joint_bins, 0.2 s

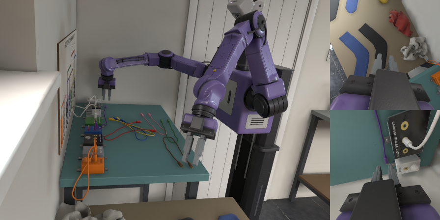R joints 106 52 60 61 -55 -100 -43, 587 -512 886, -4 -23 -97, 99 -17 0, 21. L joints 162 -14 -27 124 16 -21 28, 466 445 993, 34 42 -84, 77 -64 -1, 20. Torso joints 686. Base. Camera 777 1058 1349, -32 -90 -31, -95 30 11

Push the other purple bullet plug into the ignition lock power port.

126 127 127 127 127 132 127 57 128 128 128 128 128 128 128 55 128 128 128 128
